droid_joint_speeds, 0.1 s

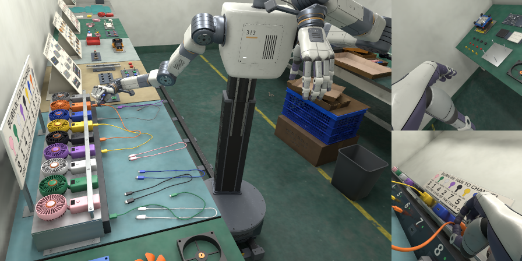R joints -32 23 101 39 124 -93 -118, -1 -713 100, 77 -38 -51, 53 -7 85, 0, tips 17 38 106, 20 49 107, 7 45 63, -10 43 56, -22 41 51. L joints 104 12 -74 81 66 -96 64, 606 -14 498, 0 0 -100, -100 0 0, 96, tips 15 12 123, 21 -106 124, 4 -106 125, -13 -107 122, -28 -104 102. Torso joints 793. Base. Camera 1285 -321 791, -84 6 -54, 4 100 5

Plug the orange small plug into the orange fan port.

[-0.09, -0.24, -0.12, 0.71, -0.31, 0.41, 0.04, 1.00, 0.000, 0.000, 0.000, 0.000, 0.000, 0.000, 0.000, 0.000, 0.000, 0.000, 0.000, 0.000, 0.000, 0.000, 0.000, 0.00, 0.00, 0.00, 0.00, 0.00, 0.00, 0.00, 0.00, 0.000, 0.000, 0.000, 0.000, 0.000, 0.000, 0.000, 0.000, 0.000, 0.000, 0.000, 0.000, 0.000, 0.000, 0.000, 0.000, 0.000, 0.000, 0.00]
